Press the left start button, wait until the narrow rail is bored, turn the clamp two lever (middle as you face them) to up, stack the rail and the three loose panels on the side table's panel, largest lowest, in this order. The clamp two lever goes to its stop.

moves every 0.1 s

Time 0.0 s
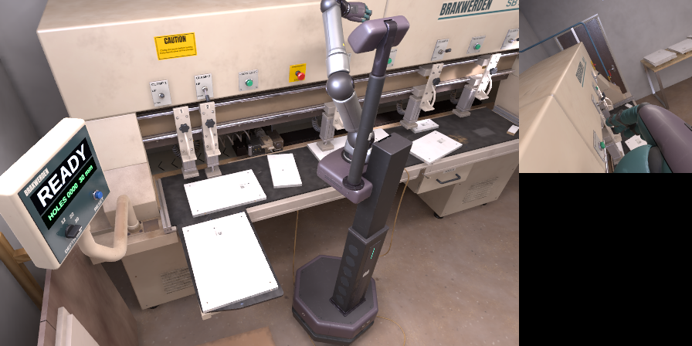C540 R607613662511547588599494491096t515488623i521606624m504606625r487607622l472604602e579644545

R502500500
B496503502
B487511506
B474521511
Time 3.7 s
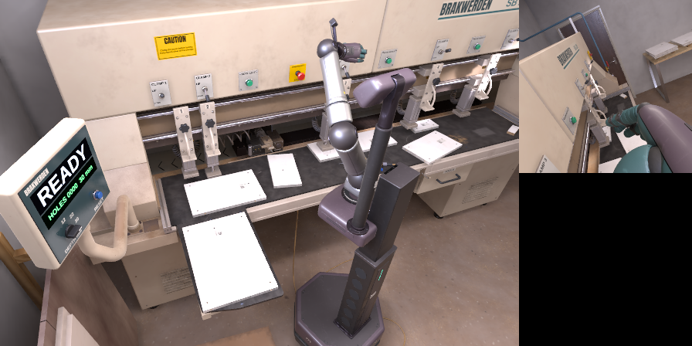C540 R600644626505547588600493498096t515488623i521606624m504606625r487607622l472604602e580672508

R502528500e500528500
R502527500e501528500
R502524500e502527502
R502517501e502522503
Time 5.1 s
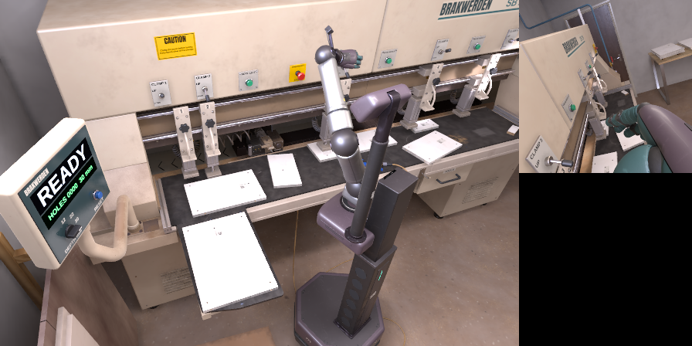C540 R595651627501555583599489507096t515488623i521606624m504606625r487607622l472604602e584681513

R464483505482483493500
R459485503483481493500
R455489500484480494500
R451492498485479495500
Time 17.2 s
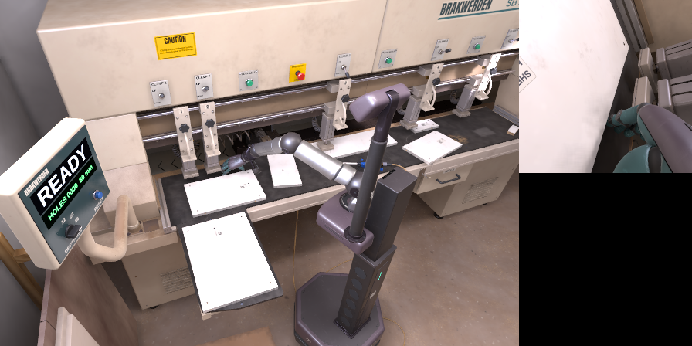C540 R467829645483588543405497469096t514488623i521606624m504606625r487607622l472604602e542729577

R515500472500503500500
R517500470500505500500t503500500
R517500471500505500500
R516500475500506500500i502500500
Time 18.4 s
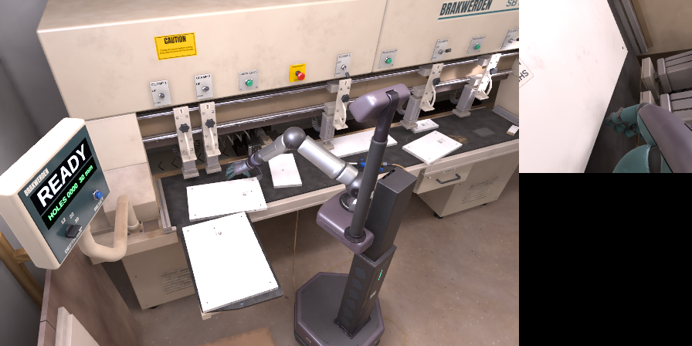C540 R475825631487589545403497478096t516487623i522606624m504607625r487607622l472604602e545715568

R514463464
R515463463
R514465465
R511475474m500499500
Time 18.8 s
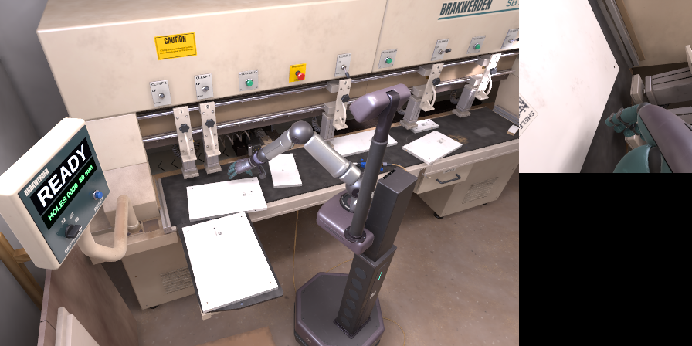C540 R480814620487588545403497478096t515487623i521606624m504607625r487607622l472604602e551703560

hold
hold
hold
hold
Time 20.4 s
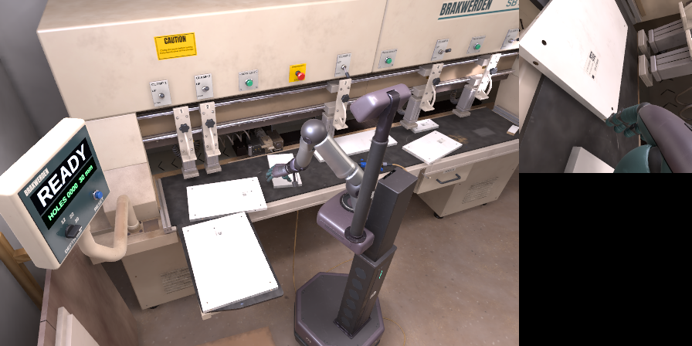C540 R534814611506589546400502510096t515487623i521606624m504606625r487607622l472604602e560691542

R512500499e501499498
Re500500499
hold
hold
R499515507
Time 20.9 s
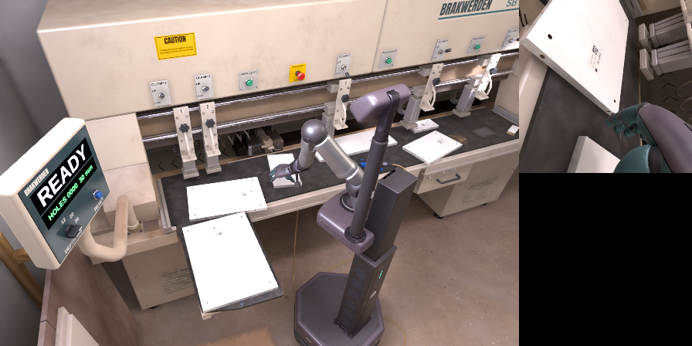C540 R536814611508589546401503511096t515487623i521606624m504606625r487607622l472604602e560691542

R497531513
R497542514
R502542511
R514530509500498501500
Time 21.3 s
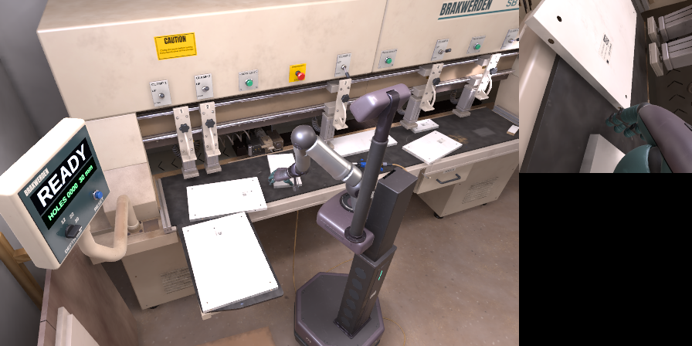C540 R535824615508589546401504511096t515487623i521606624m504606625r487607622l472604602e550701546

R528516509501497501500
R540506506501495501500
R547502502500494500500
R550500500500492500500
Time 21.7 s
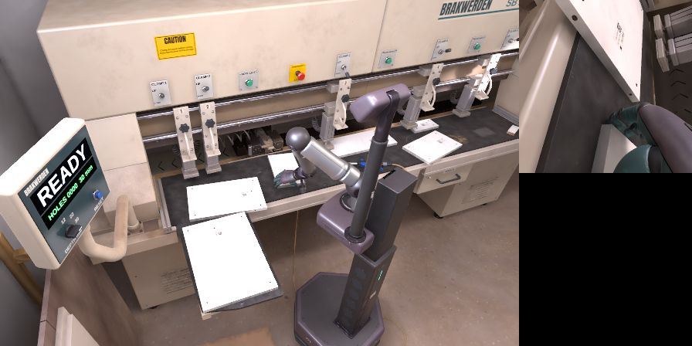C540 R543829617506588547400503508096t515487623i521606624m504608625r487607622l472604602e547707554

R551500500500489500500
R551500502500487500500e504514542
R551500504499485500500e506517546
R551500507499484500500m500497500
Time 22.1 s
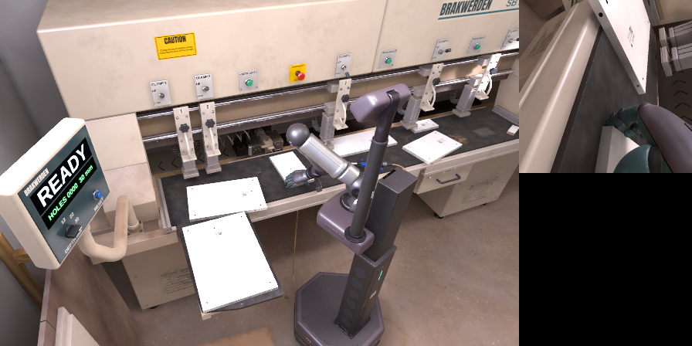C540 R560829618499588547400503493096t515487623i521606624m504608625r487607622l472604602e548710566

R551500510499482500500
R550500513500480500500m500497501
R548499516500478500500m500497501
R544499520500476500500
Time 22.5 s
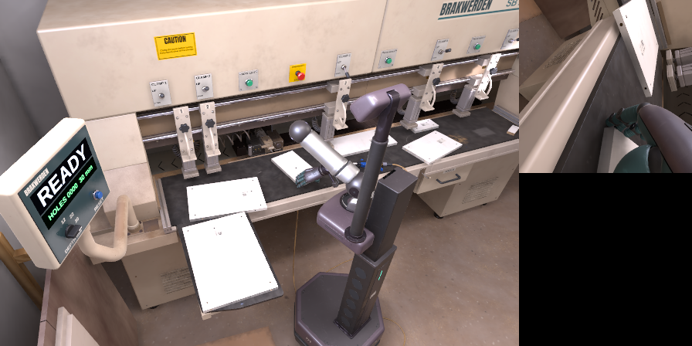C540 R573829621491588546403503475096t515487623i521606624m504607625r487607622l472604602e552717584

R539499523500475500500e521525544
R532500525499475500500
R525500526499475500500
R515500528500475500500
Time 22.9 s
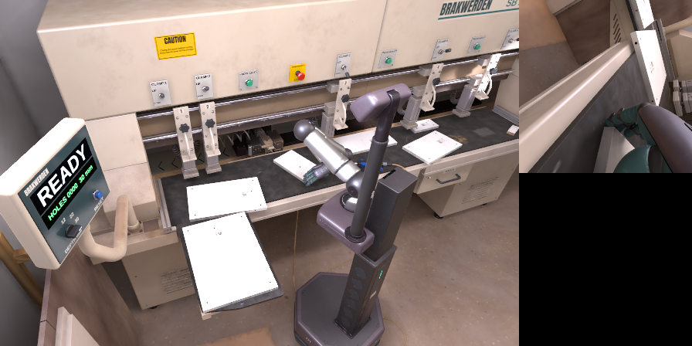C540 R584829629479588542414503450096t515487623i521606624m504606625r487607622l472604602e559725597

R506500529500476500500
R496500527500479500500
R488500523500482500500
R480499519500486500500t498501500m499500500
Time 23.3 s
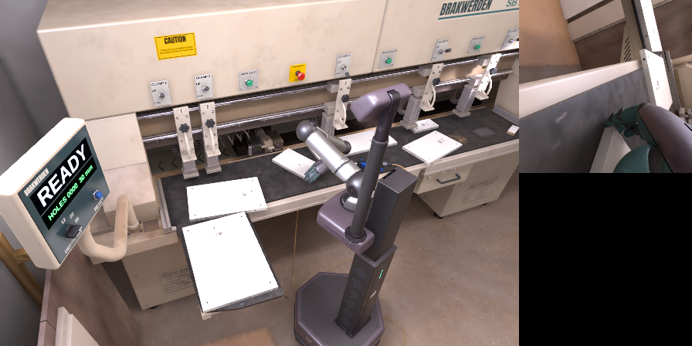C540 R585829638468589534431502428096t521486623i521606624m504605626r487607622l472604602e561729602

R474499517501488500500t493503501m500501500
R467500517501489501500t490504501e489506493
R461501517501489501500t482506503
R456501518501489502500t472508505m500501500
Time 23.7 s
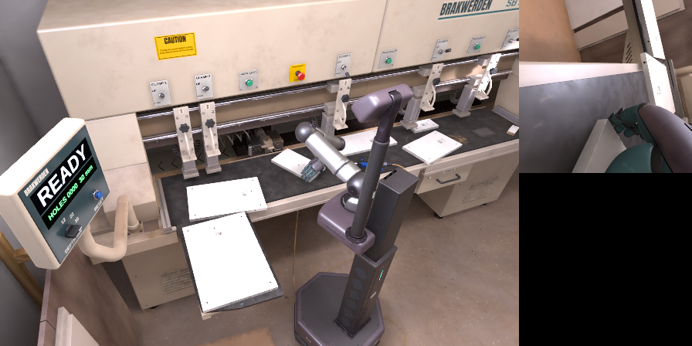C540 R580828641467589531436503423096t544482618i521606624m504605626r487607622l472604602e559730600

R452502517501489502500t465509506
R456501512500491501500t478507502
R458499507500493501500t485505499
R457498505501495501500
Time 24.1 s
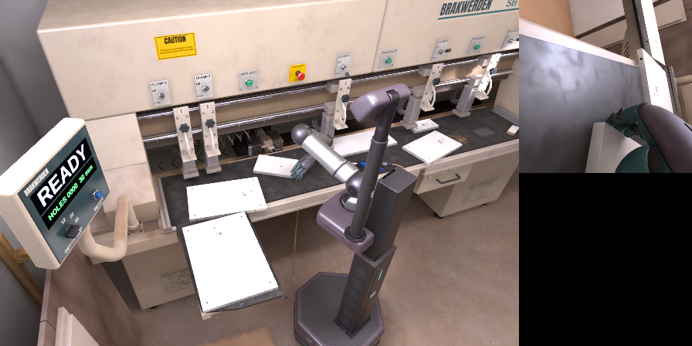C540 R563829646463589527445503417096t510490623i521606624m504607626r487607622l472604602e555731597

R455499505501496500500t493502499
R454499505501497500500t498501500
R454499504500497500500
R454500504500497501500t501501501
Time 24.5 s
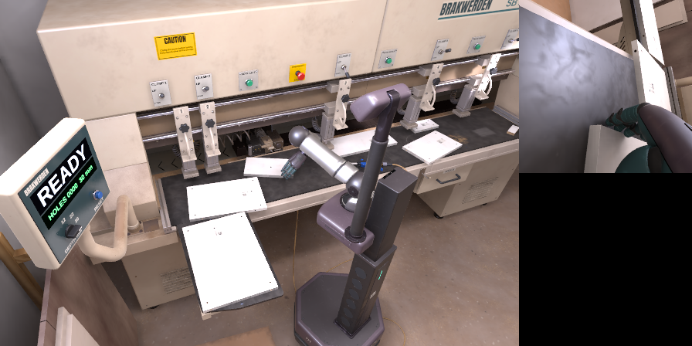C540 R551829647462589527448503415096t506489622i521606624m504607626r487607622l472604602e552731593

R454500503500497501500t502502501
R454500504500497500500t504502501
R454500504500496500500t505502501m500499499
R454499504500495500500t505502501e491511494
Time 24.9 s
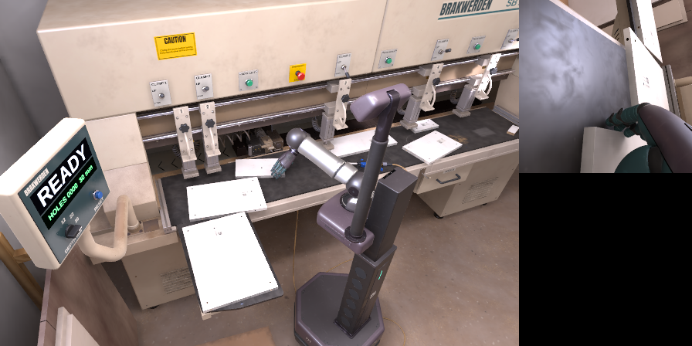C540 R534829648461589525451503413096t511488623i521606624m504607625r487607622l472604602e549732590

R455499505500495501500t504502501m500498500e492513495
R455499506501493501500
R456499508501492501500
R459500510500490500500
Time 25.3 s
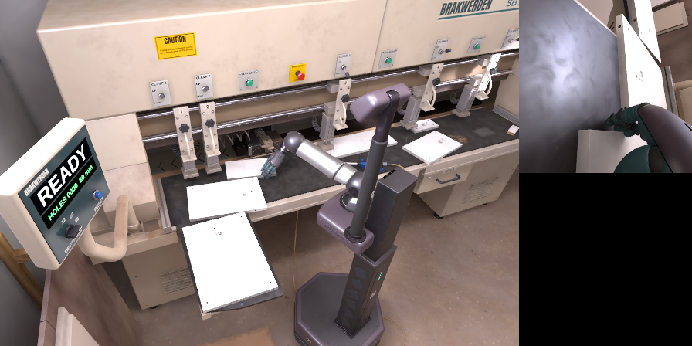C540 R519829650459588522457503410096t517487623i521606624m505607625r487607622l472604602e547737589

R462499512500488500500m499498500
R467500512500487500500t498503500
R472499512500487501500
R482499508500490501500m499499501
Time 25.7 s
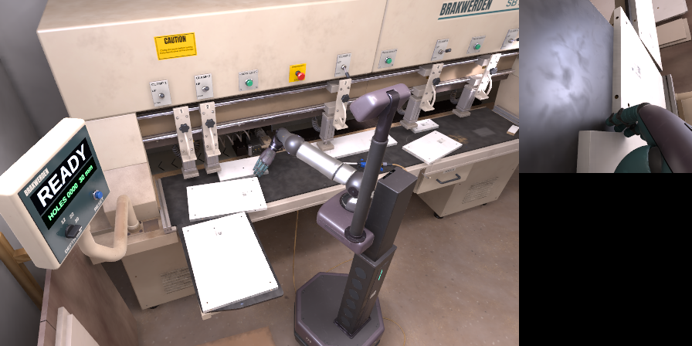C540 R508829653457589517468503405096t517489623i521606624m504606625r487607622l472604602e549744594

R490499504t497503500
hold
Rt497503500
Rm500499500
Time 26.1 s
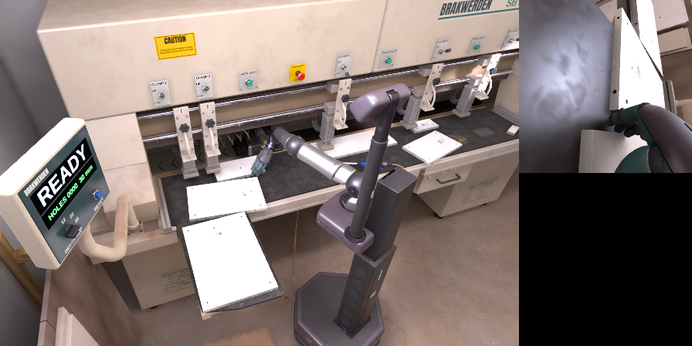C540 R505829654456588514474502403096t515491623i521606624m503606626r487607622l472604602e550747596

hold
Rm501499500
hold
R501499502m501500500
R500499504m500501500
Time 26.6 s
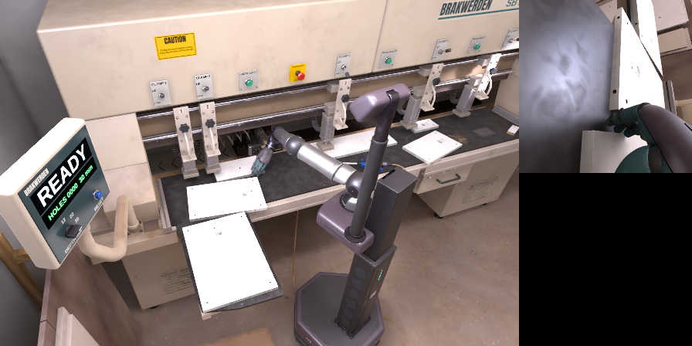C540 R504829654455588514475503403096t514492623i521606624m504605625r487607622l472604602e550747596

R499499506t500500501
R499499507
R499499507t501498500
R499500507t501497500m499498500
